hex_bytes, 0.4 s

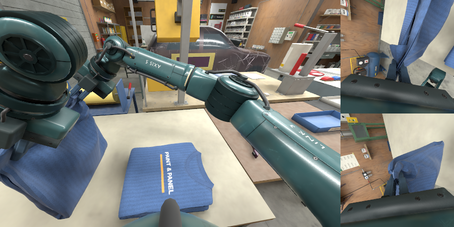R -301 169 317, -80 59 -12, 59 80 10, 9. L -275 168 122, -67 73 -11, 73 68 10, 8. Base. Head 0 36. Camera 1363, 0 59 81, 100 0 0

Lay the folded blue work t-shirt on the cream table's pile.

800800800800800800F2F800800800800800800F5080F59D7CD800800
